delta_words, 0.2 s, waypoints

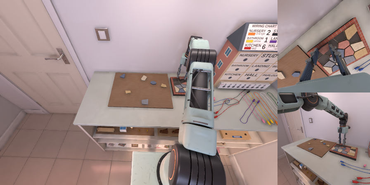R 347 646 686, 1 100 -1, 92 -1 -39, 44. Base. Camera 707, 0 78 62, 100 0 0

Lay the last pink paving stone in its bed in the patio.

R right 1 down 4 ccw 1 close 5 B500499500
